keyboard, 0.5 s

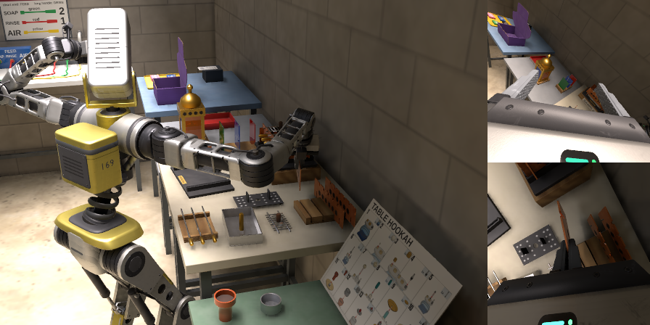R 177 714 1573, 1 90 43, 100 0 -3, 3. L -491 405 1864, 63 23 74, 77 -29 -56, 110. Base. Camera 1705, 0 41 91, 100 1 0

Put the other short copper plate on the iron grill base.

R> a79 r7 w56 k1 e19 j1 x3
